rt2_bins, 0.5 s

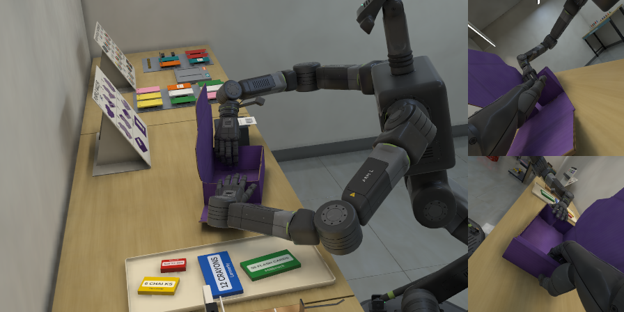R 548 -127 835, 0 9 -100, -2 100 9, 17, tips 15 35 123, 21 66 125, 4 67 125, -13 67 121, -28 66 109. L 507 151 799, 3 -56 -83, 3 83 -56, 30, tips 56 -104 74, 27 -144 96, 4 -153 102, -18 -145 97, -40 -124 85. Base. Camera 258 1755 1643, 14 -91 -38, -99 -12 -8

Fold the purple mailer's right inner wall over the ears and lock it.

0 128 128 127 122 127 128 214 128 128 128 128 128 128 128 128 128 128 128 128 128 129 128 128 128 128 128 128 128 217 128 128 128 128 130 129 128 128 128 128 128 128 127 127 127 128 128 128
